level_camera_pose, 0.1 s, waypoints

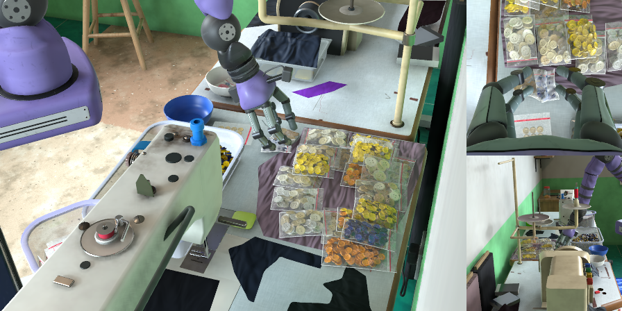R 66 738 1038, 45 88 -14, -29 0 -96, 38, tips 18 -27 146, 18 27 147, -18 27 147, -18 -28 146. Camera 1532, -3 60 80, 100 5 0
R516685510545588486471500404038t500500500i500500500m500500500r500500500

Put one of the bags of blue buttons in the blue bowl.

R517684510545588486472500404045t500497500i500504500m500504500r500496500
